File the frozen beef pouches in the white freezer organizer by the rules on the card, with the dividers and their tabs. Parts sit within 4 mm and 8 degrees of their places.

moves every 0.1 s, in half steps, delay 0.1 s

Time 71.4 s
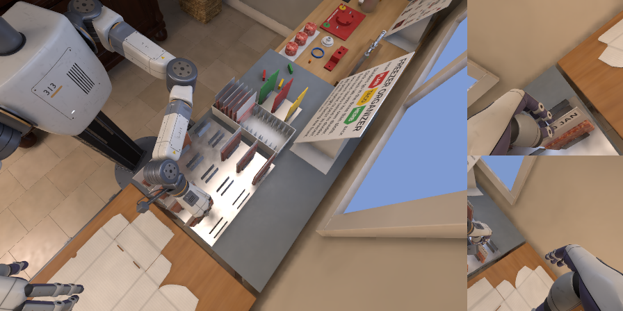C569 R416611231500600500593500463096t515488623i521606624m504606625r487607622l472604602e333616223 L470689271500600500422500562000t515461625i524447626m506447626r490460566l479460559e458643370

Lt507456470i494522487m498519486
Lt507458472r500500497l501500498
Lt507459473i498524487m497520487r500500497l501499498
Lr500500497l501499498
Lt506459473i495523488r500500497l500500498
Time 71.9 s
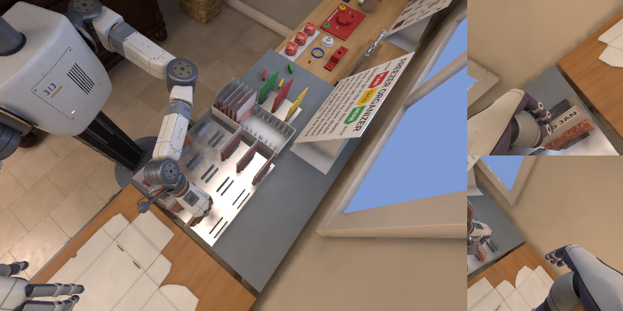C569 R416611231500600500593500463096t515488623i521606624m504606625r487607622l472604602e333616223 L470689271500600500422500562000t516457624i523447625m506447624r490460562l479460556e457643370

Lr500500497l500500498
hold
Lr500499498l500499498
L498496501
hold
Lr499499499l500499499
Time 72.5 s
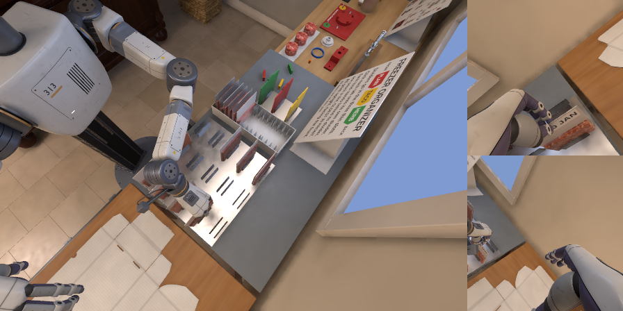C569 R416611231500600500593500463096t515488623i521606624m504606625r487607622l472604602e333616223 L470689271500600500422500562000t516457624i523447625m506447624r491459557l479459552e457643370

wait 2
L500498500r500498499
L500494500e504484498
L500474500499500498500e509462500
L500450500e510454502
L500416504495500496500e514436506
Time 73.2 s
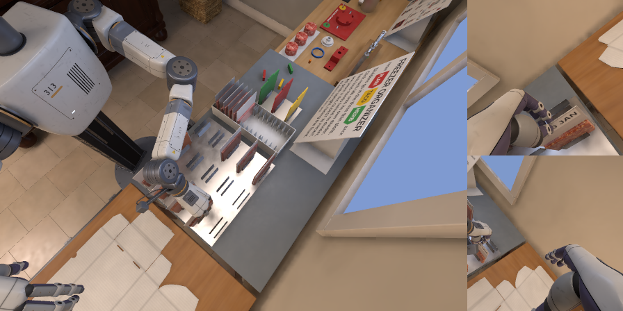C569 R417611231500600500593500463096t515488623i521606624m504606625r487607622l472604602e333616223 L470687271500600500422500562000t516457624i523447625m506447624r490457556l478458551e458641370

L504390512495500496500e517420516
L513380529495500494500e524418533
L523386549495500496500
L538408573495500498500
L547430590
